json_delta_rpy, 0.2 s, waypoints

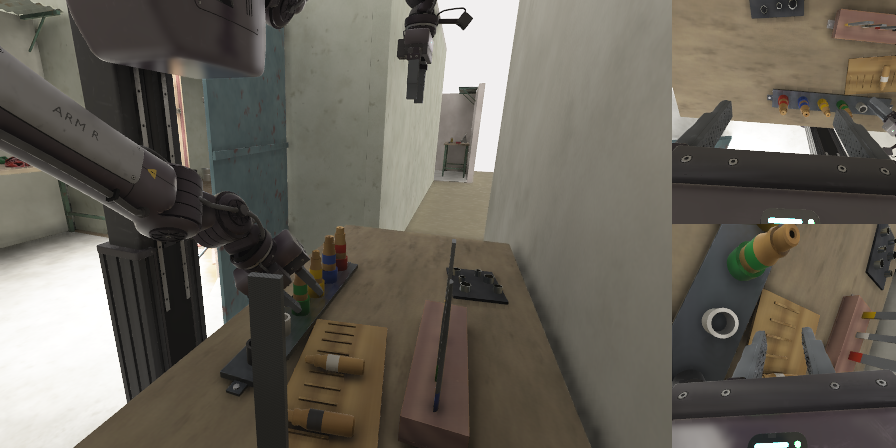R 280 -37 94, 37 54 -76, 66 43 62, 38. L 398 292 449, 0 0 -100, 0 -100 0, 110. Base. Camera 505 -512 379, -33 90 -28, 94 34 2

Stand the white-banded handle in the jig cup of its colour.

{"right": {"position": {"x": 8.2, "y": -6.5, "z": -2.3}, "rotation": {"roll": -5.9, "pitch": -5.1, "yaw": 4.8}}, "left": {"position": {"x": 0.2, "y": 0.0, "z": 0.1}}}
